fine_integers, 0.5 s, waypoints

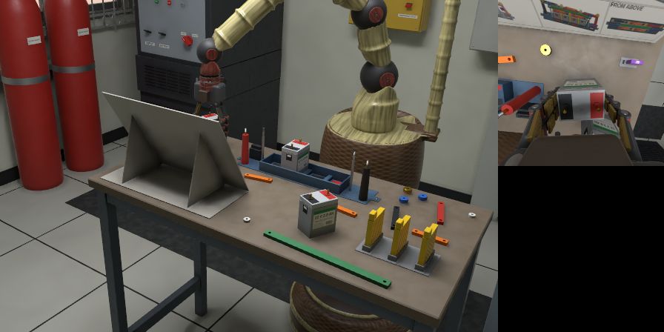R 443 -445 80, 0 -1 -100, 6 -100 1, 78. Base. Camera 1799 413 713, -80 -42 -42, -47 88 2
44319,-44472,8023,31312,962,-70,7830,0,0,0

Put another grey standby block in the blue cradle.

43906,-41397,20297,31183,2999,-165,6445,2,11,0
